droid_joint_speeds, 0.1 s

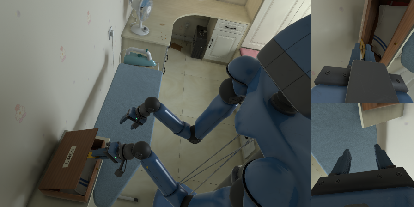R joints -2 4 128 -1 -103 91, 513 -204 1090, 50 1 -87, 87 0 50, 60. L joints -29 10 116 -27 -72 -65, 602 31 1152, 87 0 -50, -50 0 -87, 14. Torso joints 791. Base. Camera 403 446 2036, -2 -66 -75, -98 -13 14

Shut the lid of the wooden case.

[0.00, 0.00, -0.01, 0.00, 0.00, 0.00, 0.36, -0.09, -0.32, -0.10, -0.19, 0.40, 0.30, 0.82, 0.000, 0.000, 0.000, 0.00]
